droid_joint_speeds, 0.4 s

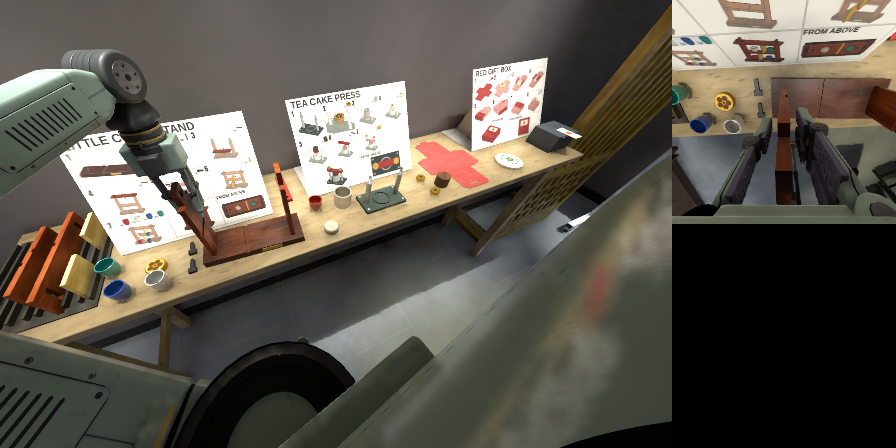R joints -54 114 84 93 63 99 -28, 714 35 971, -9 2 -100, -24 -97 0, 30. Torso joints 602. Base. Camera 221 -43 1328, 54 -36 -76, -55 -83 0

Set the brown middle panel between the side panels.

[0.06, 0.18, -0.15, -0.27, -0.13, 0.23, 0.12, 0.75, 0.000, 0.000, 0.000, 0.000]
